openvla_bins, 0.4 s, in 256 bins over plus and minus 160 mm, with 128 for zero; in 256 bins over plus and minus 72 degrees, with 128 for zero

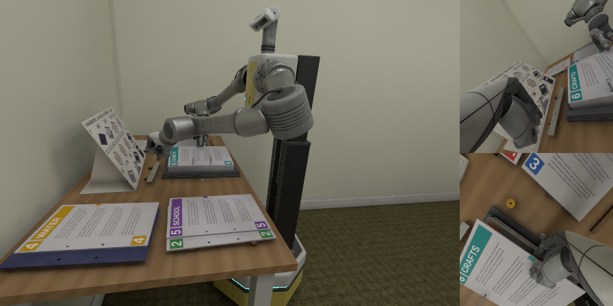R -151 -36 1194, 14 69 -71, -13 72 68, 10, tips 18 44 132, 25 72 135, 7 69 133, -11 46 62. L -277 19 883, -31 78 54, 62 60 -51, 0, tips 22 -47 87, 19 -52 135, 6 -47 80, -11 -43 72. Base. Camera 1180, 6 -95 -31

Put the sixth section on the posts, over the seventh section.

126 130 132 148 129 132 70 127 124 129 129 127 128 128 132 129 128 127 133 128 128 128 128 128 128 0 128 128 128 128 128 128 128 128 128 128 128 128 128 128 128
